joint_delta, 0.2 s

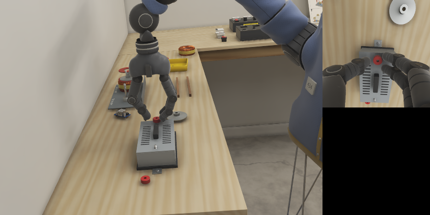R joints 139 18 -120 110 -62 40 10, 663 -1 83, 0 1 -100, -98 18 1, 24, tips 0 -24 177, 15 22 178, -15 23 178. Torso joints 445. Camera 755 906 494, -11 -91 -40, -98 16 -9

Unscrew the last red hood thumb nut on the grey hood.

R481508527499465488741501t500500500i500499500m500500500
